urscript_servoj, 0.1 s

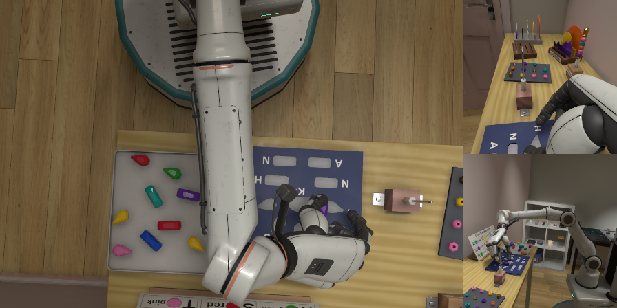R joints 5 31 69 14 103 -87, 642 139 58, -41 28 -87, 59 81 -1, 23, tips 21 35 177, 22 97 178, 9 62 106, -14 57 94, -31 56 85. Torso joints 285. Base. Camera 579 -42 1011, -7 1 -100, 15 99 0
servoj([0.0860, 0.5344, 1.2116, 0.2412, 1.7893, -1.5132])
rq_move(212)
set_thumb([0.021, 0.035, 0.177])
set_index([0.022, 0.097, 0.178])
set_middle([0.009, 0.062, 0.106])
set_ring([-0.014, 0.057, 0.094])
set_little([-0.031, 0.056, 0.085])
set_torso([0.285])
set_base([0.000, 0.000, 0.0000])

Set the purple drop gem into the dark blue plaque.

servoj([0.0850, 0.5305, 1.1711, 0.2191, 1.8307, -1.5002])
set_index([0.021, 0.097, 0.178])
set_middle([0.008, 0.062, 0.106])
set_ring([-0.014, 0.057, 0.093])
set_little([-0.030, 0.056, 0.085])
